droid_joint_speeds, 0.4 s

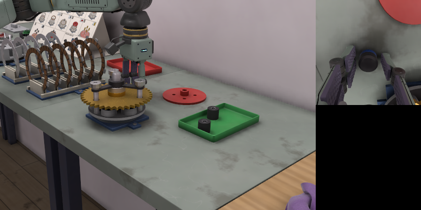R joints -24 98 84 104 80 94 120, 657 -235 21, 0 0 -100, -36 -93 0, 43. Torso joints 581. Base. Camera -193 -908 417, 76 53 -38, 58 -81 1

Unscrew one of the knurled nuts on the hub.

[0.01, 0.11, -0.14, -0.07, -0.14, 0.12, 0.08, 0.67, 0.000, 0.000, 0.000, 0.000]
